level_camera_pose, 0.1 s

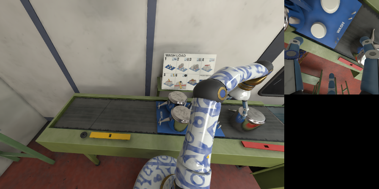R 519 475 409, 1 100 0, 100 -1 -10, 142, tips 0 -86 144, 75 43 144, -74 43 144. Base. Camera 704, 0 68 74, 100 0 0
R630619352501600500600499490142t500500500i500500500m500500500 B500500500

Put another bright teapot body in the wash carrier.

Rt500499500m500500501 B500451500
